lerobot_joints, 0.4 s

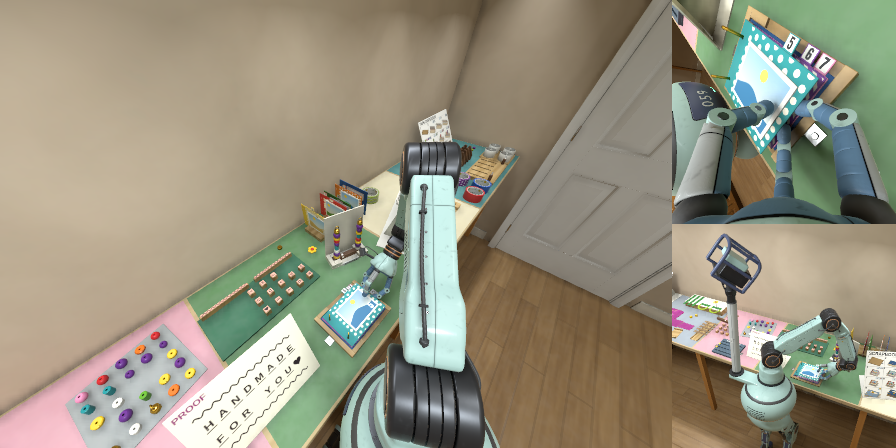R joints 58 49 107 29 65 7, 235 -231 40, 1 71 -71, 0 -71 -71, 27, tips 0 -22 147, 19 11 146, -19 11 147. Torso joints 302. Base. Camera 28 149 741, 51 -54 -67, -73 -69 0
{"j1.pos": 57.6, "j2.pos": 49.5, "j3.pos": 106.6, "j4.pos": 29.4, "j5.pos": 65.3, "j6.pos": 7.5, "grip.pos": 19, "thumb_x.pos": 0.0, "thumb_y.pos": -21.8, "thumb_z.pos": 146.7, "index_x.pos": 18.5, "index_y.pos": 11.1, "index_z.pos": 146.4, "middle_x.pos": -18.8, "middle_y.pos": 10.9, "middle_z.pos": 146.8, "t1.pos": 302.0, "forward.pos": 0.0, "left.pos": 0.0, "turn_left.pos": 0.0}

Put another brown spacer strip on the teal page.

{"j1.pos": 58.6, "j2.pos": 45.5, "j3.pos": 106.3, "j4.pos": 27.5, "j5.pos": 69.1, "j6.pos": 9.5, "grip.pos": 19, "thumb_x.pos": 0.0, "thumb_y.pos": -22.1, "thumb_z.pos": 146.7, "index_x.pos": 19.0, "index_y.pos": 11.1, "index_z.pos": 146.3, "middle_x.pos": -18.6, "middle_y.pos": 10.6, "middle_z.pos": 146.1, "t1.pos": 302.0, "forward.pos": 0.0, "left.pos": 0.0, "turn_left.pos": 0.0}
